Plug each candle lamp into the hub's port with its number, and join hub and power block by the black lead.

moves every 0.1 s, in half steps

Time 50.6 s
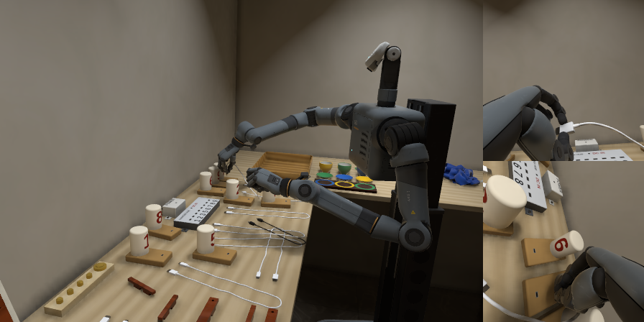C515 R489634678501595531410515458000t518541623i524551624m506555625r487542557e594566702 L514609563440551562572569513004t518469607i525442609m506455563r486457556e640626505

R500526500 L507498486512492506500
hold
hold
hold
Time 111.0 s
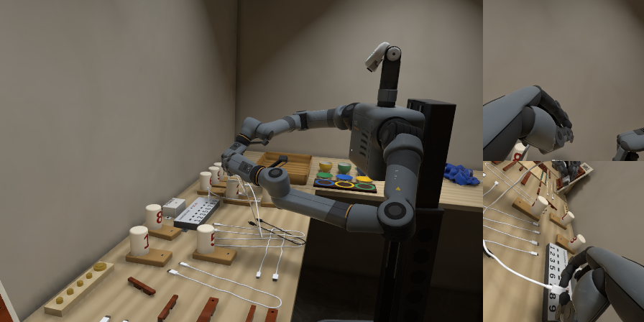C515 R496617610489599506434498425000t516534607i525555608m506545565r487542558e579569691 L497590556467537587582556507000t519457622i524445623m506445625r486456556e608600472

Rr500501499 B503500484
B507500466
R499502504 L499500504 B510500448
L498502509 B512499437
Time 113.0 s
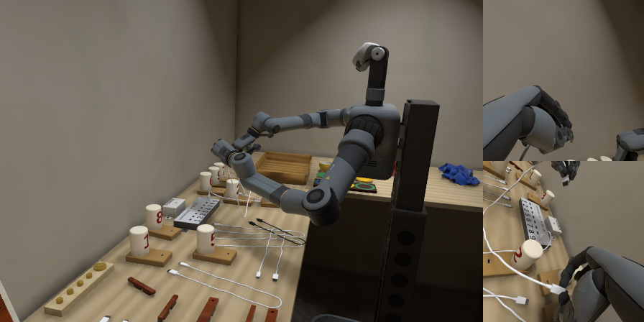C515 R505617662492599510413498451000t517533608i525555609m506545563r486543557e610569710 L487590610499537593580556479000t519457622i524445623m506445625r486456556e563601494

R524492488485518518500 L475538487477506509500
R529490485479524525500i500496498 L469546482466508512500t501481492i499508497m500514493
R531492483476528528500t501507497 L469546480458510515500t500483492i499507497
R531494483472530531500t502508496i500495497 L467546481453510517500t501481492
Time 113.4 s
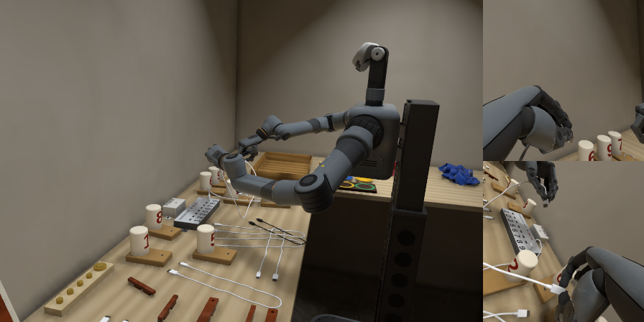C515 R510615659476597498408477469000t517533608i525555609m506545563r486543557e622575712 L481599607500557582573556461000t519458622i524445623m506445625r486456556e555587490

R531494481471532533500t502509496i500494497 L465548481449510518500t501478490i499509496m500515492
R531496481469534536500t502510495i499493496 L465548481447512520500t502476488i499510496m500517491
R531496481469536538500t502511494i499492496 L467548481447512520500t502475487i499511495
R529496481469536538500i499491495 L469548482447512520500
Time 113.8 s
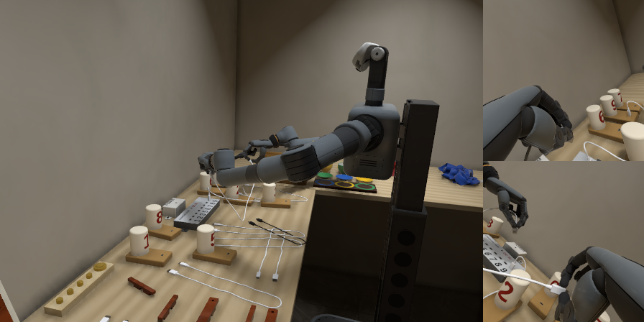C515 R515613655450586487413450501000t517534608i525555608m506545563r486543557e638597704 L474611602495583555561546436000t519457622i524446623m506445625r486456556e544566493

R529496481469534536500 L469550482449512520500t502475487
R529496481469534536500 L471552482454510516500
R528496479469536536500 L476556485458508513500
R528496479471534533500 L483558489468506511500
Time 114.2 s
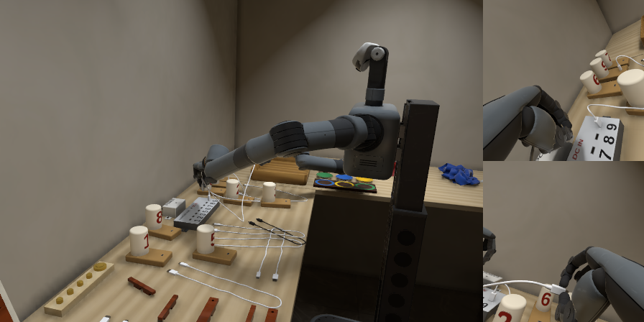C515 R521610651426566486434434535000t516534608i525555608m506545563r486543557e654622674 L467622598487596524551528419000t519457622i524446623m506445625r486456556e536553502

R526496480474530530500e552544300 L488560492479506509500
R526496478477526526500e540514321 L495558497489504505500t501478489i499509496m500516491
R522496479482520520500e531496362 L500548500496500501500t500483493i499506498m500513494
R513500487489512513500e516492423 L500526502
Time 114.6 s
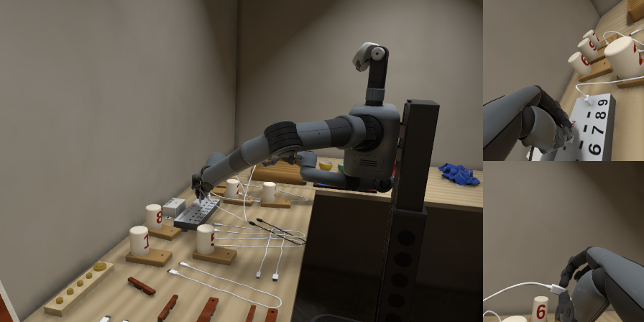C515 R526608648413548493457431558000t516534608i525555608m506545563r486543557e663627637 L465634596483597515548521415000t519457622i524445623m506445626r486456556e534556507

Re505496474 Lm500514493
Li499507497
hold
hold
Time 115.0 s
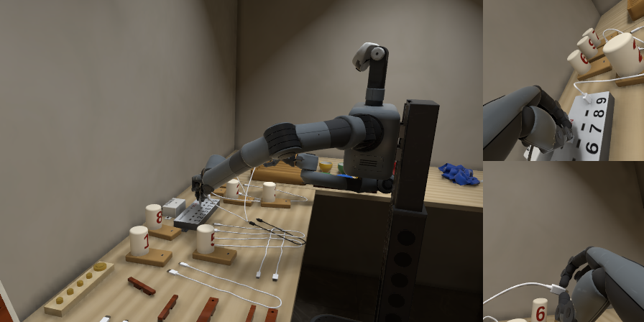C515 R526609647412546493459431560000t516534608i525555608m506545563r486543557e664626634 L465635597483597515548521415000t519458623i524445623m506445626r486456556e534557507

hold
hold
R500498500 L502500500
hold
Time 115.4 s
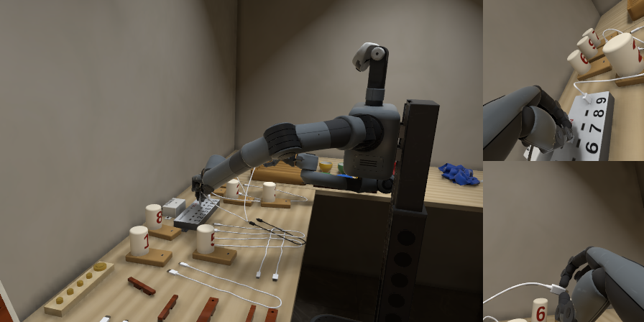C515 R526608647412546493459431560000t516534608i525555608m506545563r486543557e664626634 L465635596483597515548521415000t519458623i524445623m506445626r486456556e534557507

hold
hold
L503506497499502504500
L507512496499502506500
L508512498499502504500
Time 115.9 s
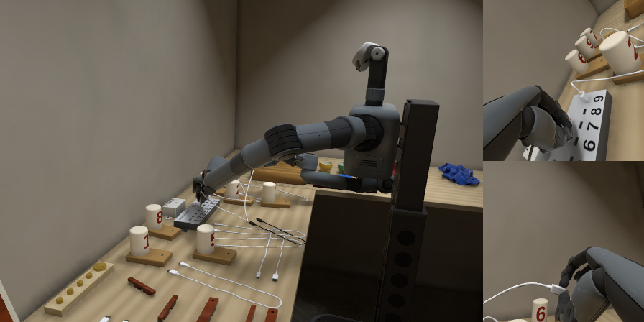C515 R526608647412546493459431560000t516534608i525555608m506545563r486543557e664626634 L466637596481597515547522415000t519458623i524445623m506445626r486456556e534558506

L504506499
L500506500
Ri500492496 L500510500
L502512500
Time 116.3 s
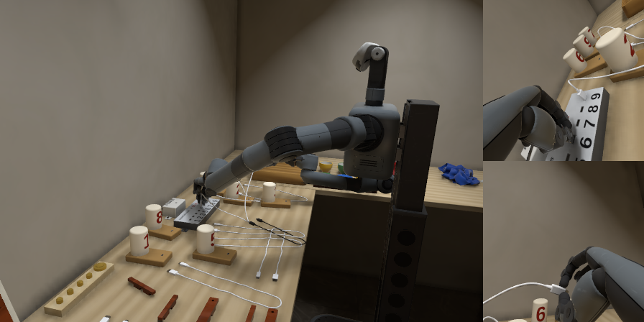C515 R526608647412546493459431560000t516534608i525555608m506545563r486543557e664626634 L466638596480597514546522414000t519458623i524445623m506445626r486456556e534559506

L502512498
L502512498t501479490i499509496m500515492
R498502498 Lt501477489i499510496m500517491
Lt502474487i499512495m500518490
